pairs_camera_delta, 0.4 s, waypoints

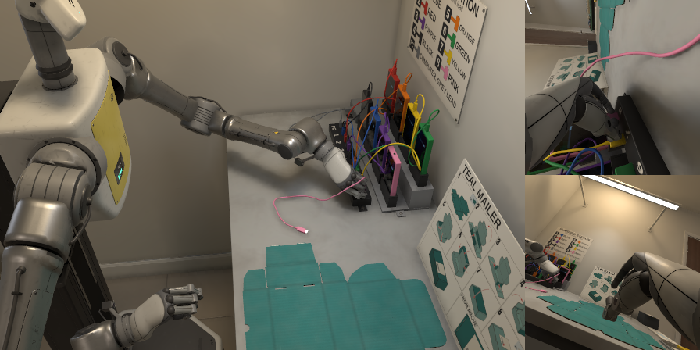R -140 278 1109, 83 6 55, 43 -70 -57, 9, tips 17 33 122, 18 68 124, 7 47 81, -11 44 71. L 290 42 1451, 79 41 45, -14 -60 79, 2, tips 18 -39 122, 18 -65 124, 7 -49 67, -11 -47 60. Base. Camera 1025, -4 -76 -65

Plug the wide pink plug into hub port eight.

R: position x=+1 y=+0 z=+0 rotation rx=+0.0 ry=-0.1 rz=+0.1 thumb thumb_x=+0 thumb_y=+0 thumb_z=+0 index index_x=+0 index_y=+0 index_z=+0 middle middle_x=+0 middle_y=+0 middle_z=+0 ring ring_x=+0 ring_y=+0 ring_z=+0 | L: position x=+0 y=+1 z=+1 rotation rx=+0.0 ry=-0.3 rz=+0.4 grip=-2 thumb thumb_x=+0 thumb_y=-4 thumb_z=-2 index index_x=+1 index_y=+7 index_z=-3 middle middle_x=+0 middle_y=+1 middle_z=+6 ring ring_x=+1 ring_y=+3 ring_z=+9 | base forward=+0 left=+0 turn_left=+0.0
